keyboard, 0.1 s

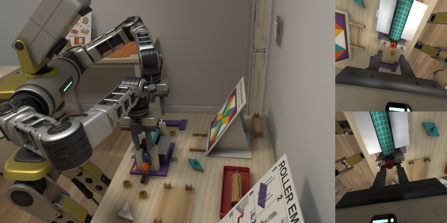R -123 533 733, 0 100 0, 98 0 -19, 29. L -88 507 910, 0 100 -1, -99 0 14, 46. Base. Camera 1456, -4 49 87, 100 8 0

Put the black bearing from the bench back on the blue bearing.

R> x28 L> d3 f4 w11 q8
